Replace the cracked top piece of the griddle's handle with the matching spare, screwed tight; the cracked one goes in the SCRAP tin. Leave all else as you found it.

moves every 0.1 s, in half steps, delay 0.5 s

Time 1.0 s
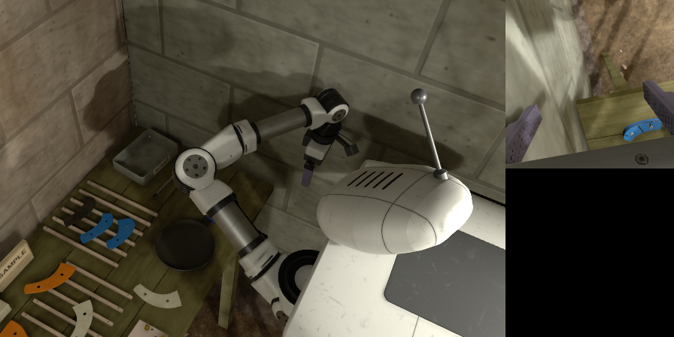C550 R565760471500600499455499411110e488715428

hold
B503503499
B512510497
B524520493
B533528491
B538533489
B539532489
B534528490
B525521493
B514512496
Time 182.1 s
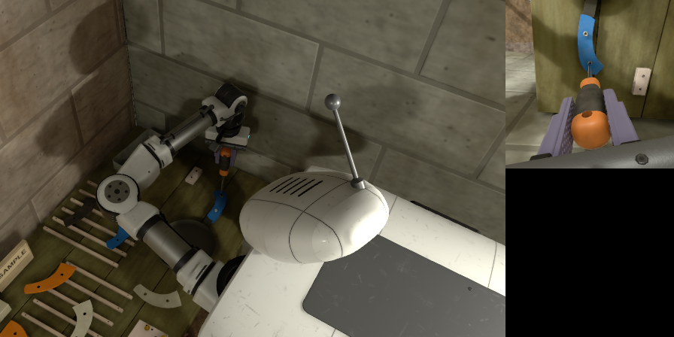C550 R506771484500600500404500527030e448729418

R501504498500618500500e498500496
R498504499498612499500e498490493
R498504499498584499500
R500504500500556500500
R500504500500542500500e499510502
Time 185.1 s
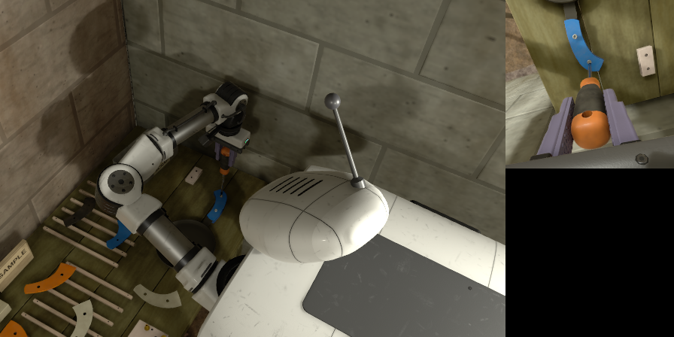C550 R506770484500600500409500541030e450717414

R498500499501386498500
R498500499501384498500e497506500
R500498497502384501500e497506500
R500500497500394500500
R500500500500434500500
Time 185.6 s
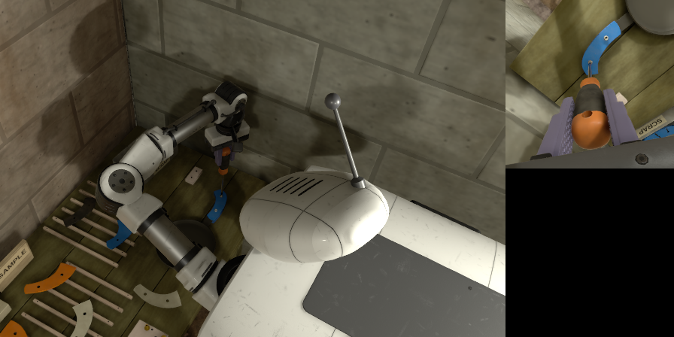C550 R506770484500600500420500440030e450716414

R500500500500474500500
hold
hold
R498506499
R498512499500508500500
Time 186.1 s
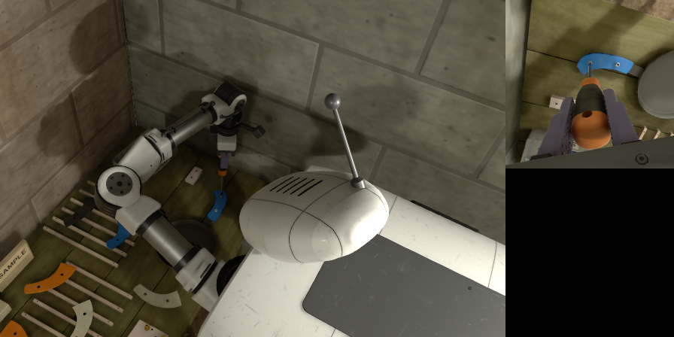C550 R506770483500600500511500401030e450717414

R499510502500548500500e496512502
R500504503500592500500e495524506
R500504503498612499500
R500504503498612499500e494534511
R502504501500586500500
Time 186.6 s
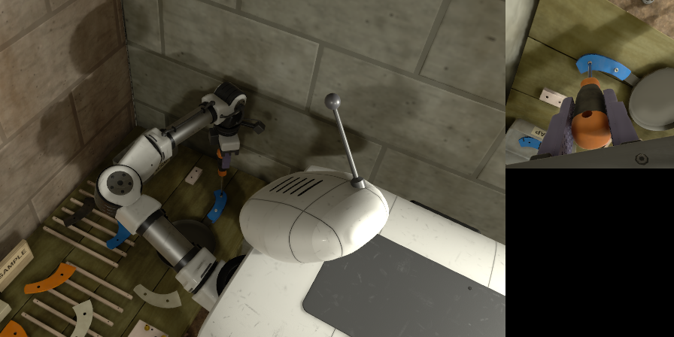C550 R505771483500600499523500403030e450717413

R502504501500558500500
R500504503500544500500
R499504502498540499500
R500504500500538500500
R502504501500544500500e499508502
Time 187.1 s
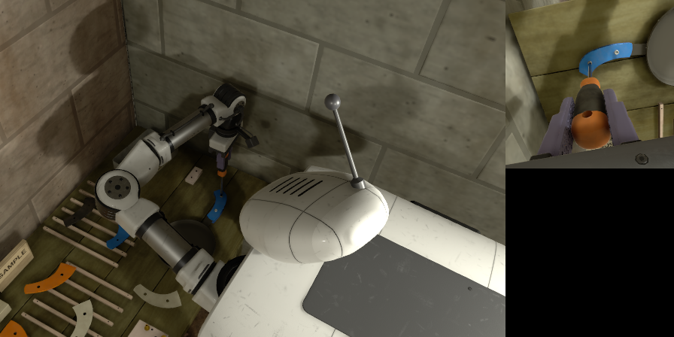C550 R505771484500600500450500413030e449723415

R502504501500572500500
R502506501498600499500e499522507
R502506501498614499500e497518503
R503506500498618499500e500496497
R503506500500618500500e500500500
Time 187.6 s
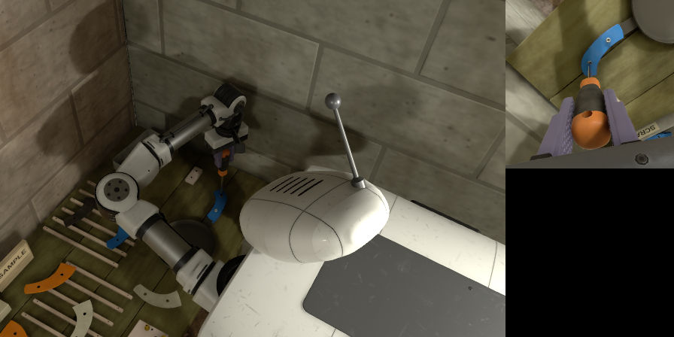C550 R506771484500600500418500443030e448727416

R503506500500618500500
R500506500498620499500e498500499
R500506500498620499500e499488494
R501506498500618500500
R501506498500612500500e497518503
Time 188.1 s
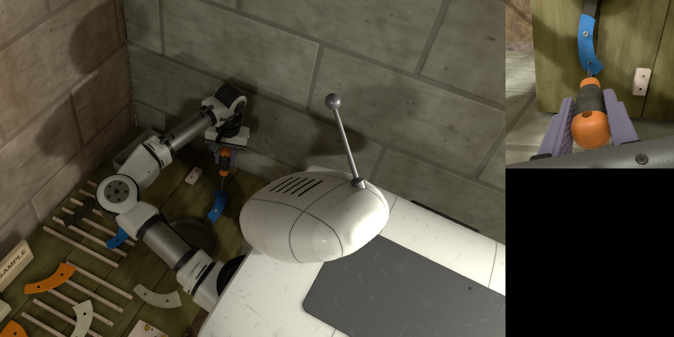C550 R506771484500600500404500526030e448729417

R500506500498586499500e498496496
R500506500500558500500e499482492
R500508500500544500500
R499508502500540500500
R499508502500540497500
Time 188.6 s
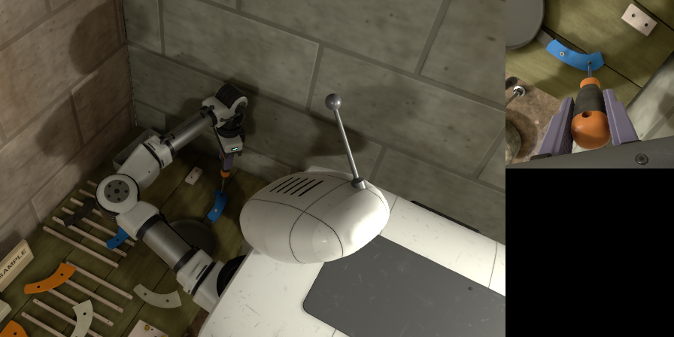C550 R506772483500600500478500598030e448729417

R499508502500544497500e497510500
R500508500500570500500e496512499
R498508499500600500500e497498495
R497508500498616499500e497498495
R497506500498608499500e497506497
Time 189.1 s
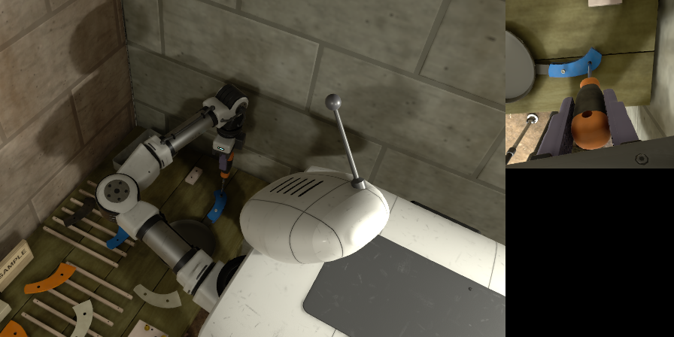C550 R506772483499600500535501594030e448729417

R499500502500560500500
R500492500500502500500
R502490501501446498500
R503492500503406500500e502476494
R502498501503390500500e505464491
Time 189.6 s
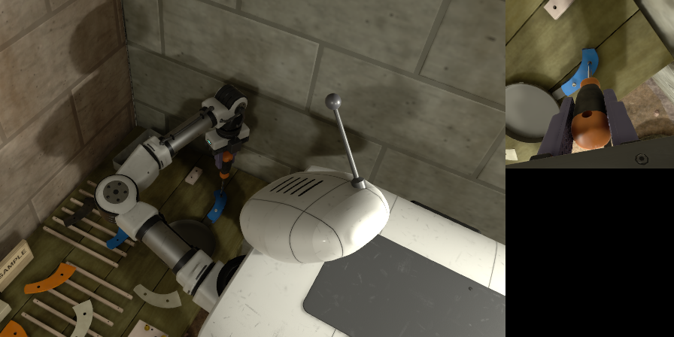C550 R506772483500600500588500547030e448729417

R502500501502386501500
R502500501501386498500
R500498503501386498500
R499500502500384500500
R499500502500384500500e507472495
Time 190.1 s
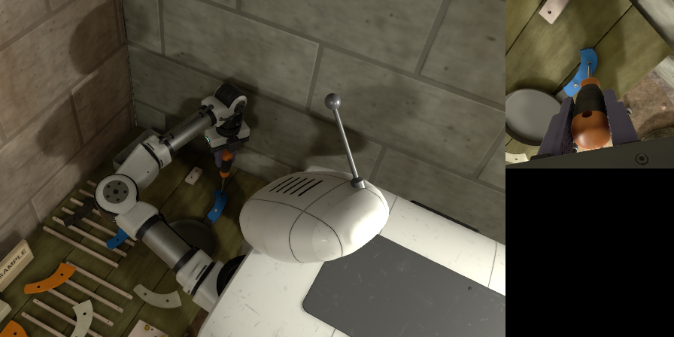C550 R506770483500600500582500557030e448727416

R500500503503386500500
R499498502503386500500e503490497
R499500502500386500500
R499500502501386498500e503494500
R499498502503384500500e499504502
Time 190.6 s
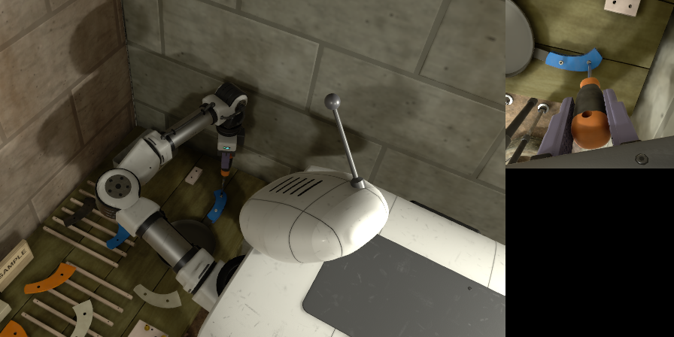C550 R506770483500600500491500600030e449721415

R497500500503384500500
R497502500500386500500e500502500
R498500499500386500500
R500500500501386498500e500496497
R498498499503384500500
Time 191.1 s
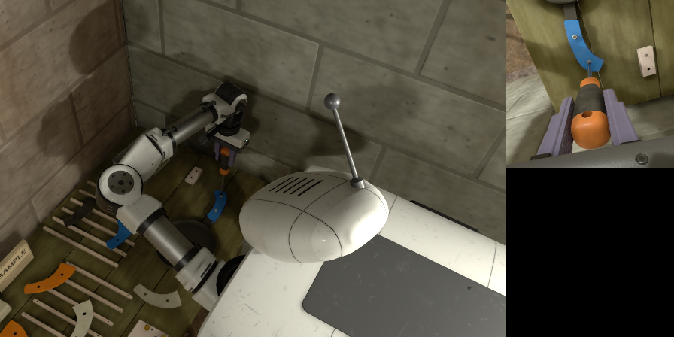C550 R506770484500600500409500541030e450717414

R498500499501384498500e494512501
R500500497501386498500
R498500499501386498500e497508500
R500498497502392501500e498502499
R500500497500432500500
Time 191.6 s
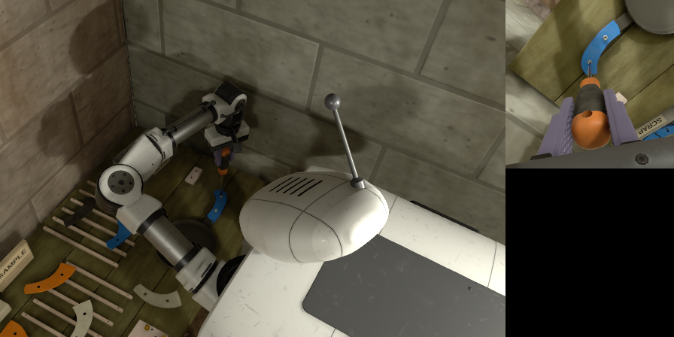C550 R506770484500600500420500440030e450717414

R500500500500476500500
R499500502500496500500
hold
R500500500
R500506500
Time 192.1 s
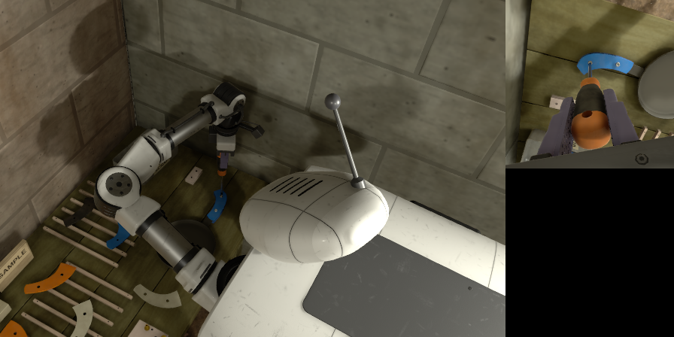C550 R505770483500600500512500401030e449718413

R500512500500508500500
R500510500500548500500
R500504503500590500500
R500504503499612502500e495530509
R500504503497618500500
R502504501500618500500e497528507
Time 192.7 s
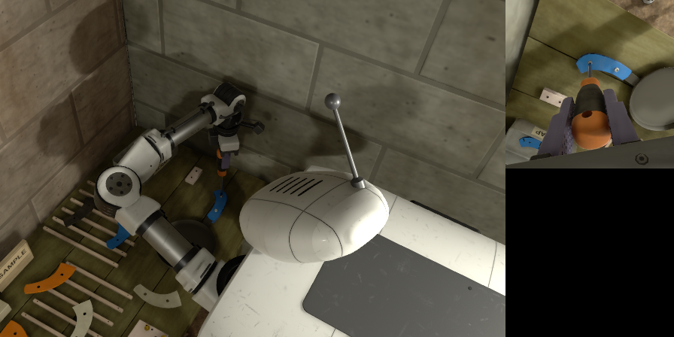C550 R505771483500600500522500403030e449718413

R502504501500618500500
R502504501498618499500e498528509
R502506501497618500500
R502506501500618500500e502498501
R503506500500618500500e500492497
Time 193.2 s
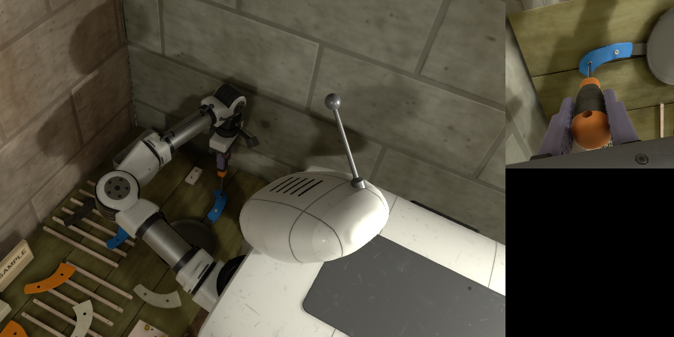C550 R505772484500600500448500414030e448725416

R501506498500618500500
R503506500499620502500e500502500
R500506500497620500500e499488494
R500506500498612499500
R500506500500586500500
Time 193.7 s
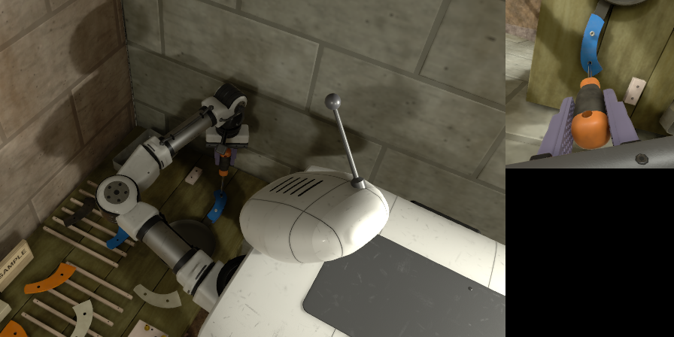C550 R506772484500600500400500505030e448729417

R500506500500558500500e497512500
R499500502500484500500
hold
hold
hold
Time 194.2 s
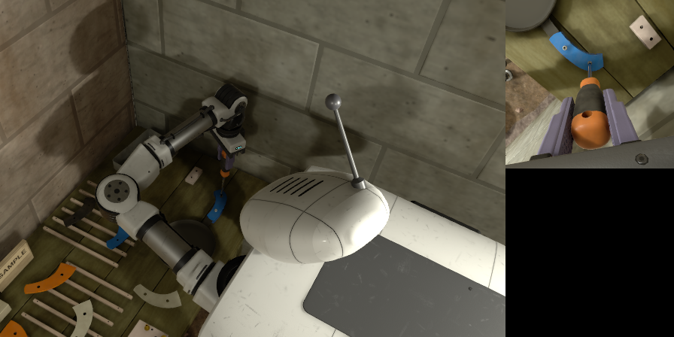C550 R506772483500600500456500590030e448729417

hold
R501510498502506501500
R500518497502512501500
R498524499500518500500
R497526500498526499500
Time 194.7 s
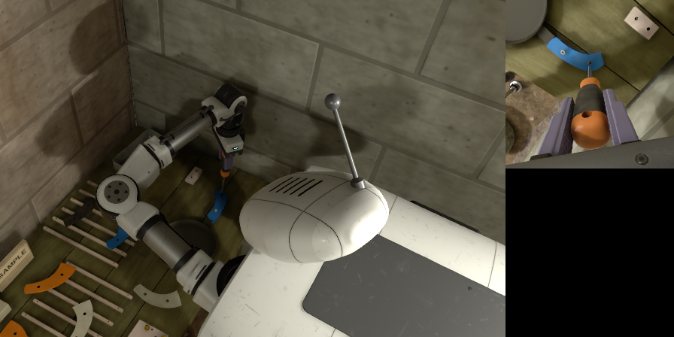C550 R506772484500600499462501593030e448730418

R499528502498542499500
R500528500499556502500e496518499
R500528500499564502500e495500493
R497528500498562499500e496490492
R497528500498540499500e497498495
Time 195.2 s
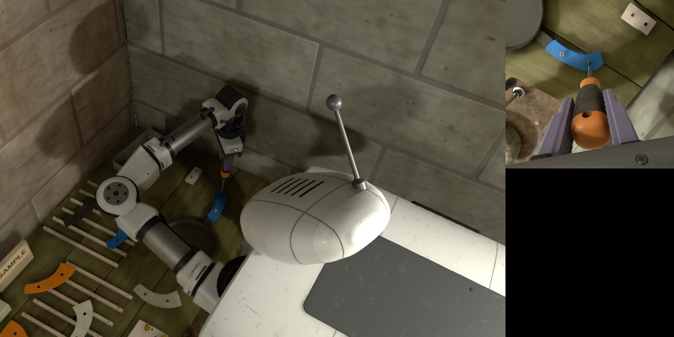C550 R506772483500600501471499596030e448731417

R499528502e497506497
hold
hold
R499518502500496500500
R499506502498488499500
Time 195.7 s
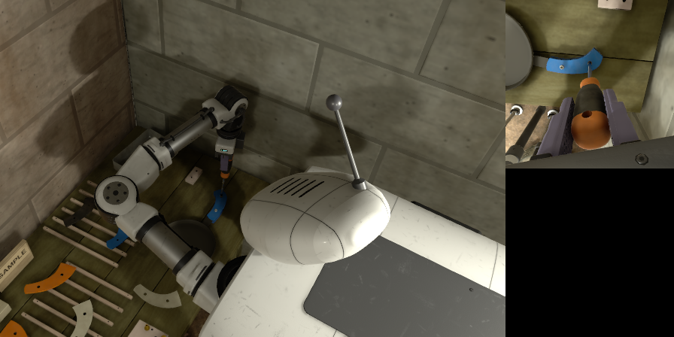C550 R506772483500600501519499598030e448729417

R499496502
R500486500500494500500
R500484500
hold
R500498500500498500500
